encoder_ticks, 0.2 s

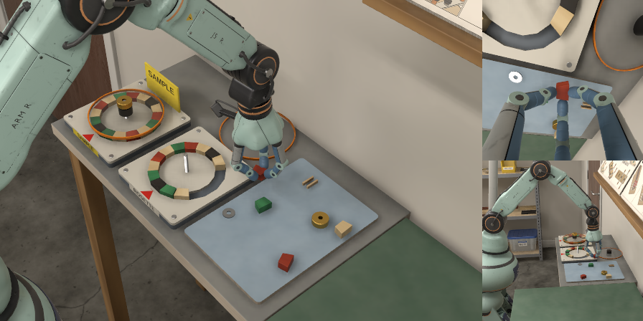R joints 0 32 99 -6 37 16, 522 -20 59, 8 -6 -99, 97 -21 9, 16, tips 0 -19 146, 16 9 146, -10 6 144. Torso joints 289. Base. Camera -82 -757 1002, 43 58 -69, 80 -60 -1
2053,2413,3179,1982,2469,2234,16,0,-19,146,16,9,146,-10,6,144,289,0,0,2048

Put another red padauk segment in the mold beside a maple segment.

2014,2386,3240,1956,2431,2564,1,0,-14,144,12,4,144,-10,5,144,289,0,0,2048
